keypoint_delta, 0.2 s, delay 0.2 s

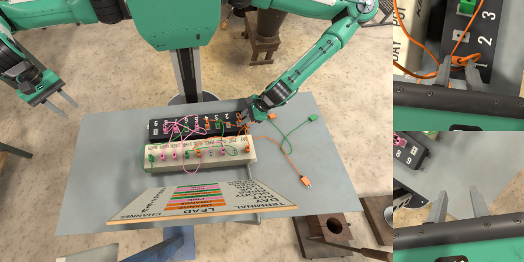R -473 493 340, 20 97 -16, -66 1 -76, 38. L 157 738 411, -50 86 -4, -8 0 100, 24. Camera 818, -6 90 44, 100 7 0

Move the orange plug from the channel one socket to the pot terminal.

R500500500 L501494500500499477497500525
